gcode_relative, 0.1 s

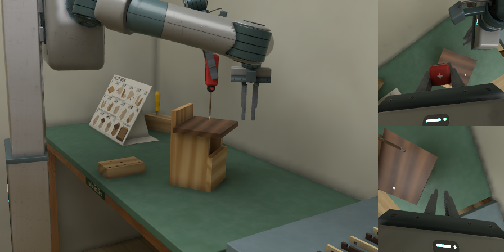R 585 -217 263, 0 0 -100, 89 -46 0, 20. L 524 -60 384, 27 -7 -96, -28 -96 -1, 42. Base. Camera -179 -1509 599, 38 89 -25, 92 -38 3

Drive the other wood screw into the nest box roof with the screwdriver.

T2 G91 G1 X0.0 Y0.0 Z0.0 A0.0 B0.0 C0.0 S31.9
